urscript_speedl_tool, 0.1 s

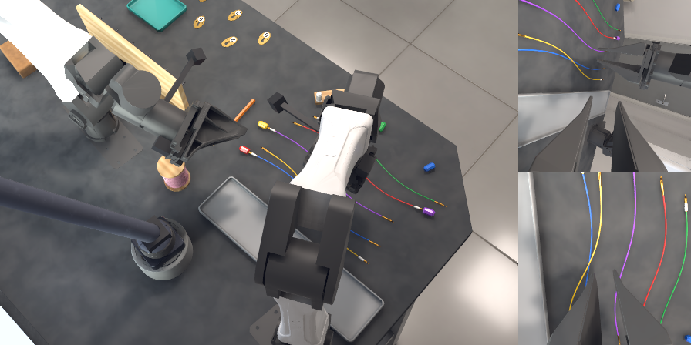R -3 994 522, -13 98 14, 51 -5 86, 19. L -123 923 550, 82 50 -30, 41 -86 -31, 26. Camera 1073, -8 89 45, 100 9 0

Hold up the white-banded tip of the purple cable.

speedl(in_tool([0.188, 0.145, 0.129, 0.17, -0.09, -0.23]), a=5) # right
rq_move(191) # right
speedl(in_tool([-0.014, 0.016, -0.026, -0.36, 0.14, 0.76]), a=5) # left
rq_move(166) # left
